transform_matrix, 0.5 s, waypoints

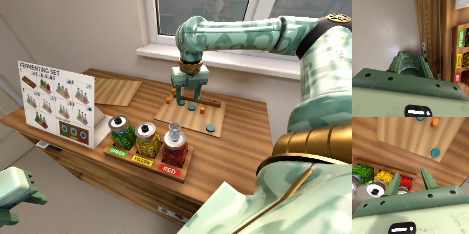R 427 -344 204, 4 -2 -100, -49 -87 0, 54. L 403 149 168, 17 2 -98, 9 -100 0, 40. Base. Head -40 45. Camera 143 -52 519, 54 -45 -71, -64 -77 0
right matrix: 0.871 -0.491 0.039 0.427 -0.490 -0.871 -0.019 -0.344 0.043 -0.002 -0.999 0.204; gripper: 0.054
left matrix: 0.981 0.091 0.174 0.403 0.089 -0.996 0.015 0.149 0.174 0.001 -0.985 0.168; gripper: 0.040
base: 0.000 0.000 0.000
head: -0.697 0.787

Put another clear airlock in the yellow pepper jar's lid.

right matrix: 0.858 -0.498 0.124 0.521 -0.493 -0.867 -0.070 -0.501 0.142 -0.001 -0.990 0.137
left matrix: 0.981 0.091 0.173 0.403 0.089 -0.996 0.016 0.149 0.174 0.000 -0.985 0.168
